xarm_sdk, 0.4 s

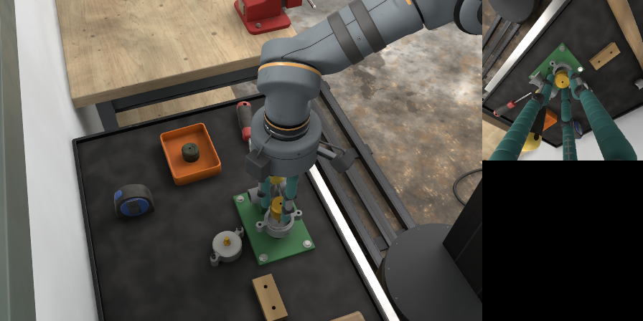R 653 30 1072, 0 0 -100, 0 100 0, 34. Base. Camera 850 456 1775, -18 -60 -78, -95 32 -2
arm.set_servo_cartesian([652.7, 30.4, 1072.4, -179.9, 0.0, 179.7])
arm.set_gripper_position(229)
base.move(0.0, 0.0, 0.0)

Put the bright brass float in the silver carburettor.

arm.set_servo_cartesian([653.5, 30.1, 1061.7, -180.0, 0.0, 179.7])
arm.set_gripper_position(191)
